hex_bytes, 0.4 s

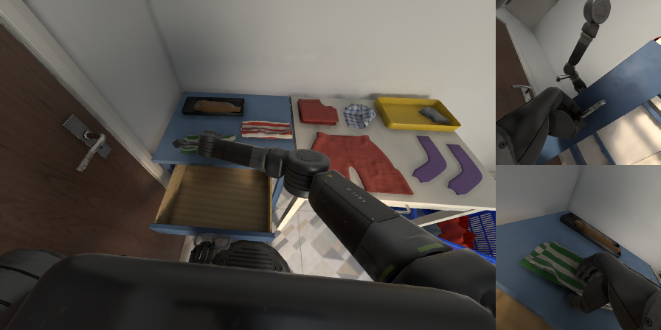R -180 582 467, -18 97 13, -5 -14 99, 38, tips 15 20 124, 21 73 125, 4 73 125, -13 74 121, -27 76 110. L -137 684 82, 7 45 89, -4 89 -45, 0, tips 15 -41 124, 20 -52 125, 4 -50 125, -13 -53 122, -28 -54 109. Base. Head 5 55. Camera 1373, 0 84 54, 100 0 0

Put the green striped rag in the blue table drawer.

7F07FA8358008008009A1800800800800800800800800800800800800800800800800800800800800800FFF800800800800800800800800800800800800800800800800800800800800
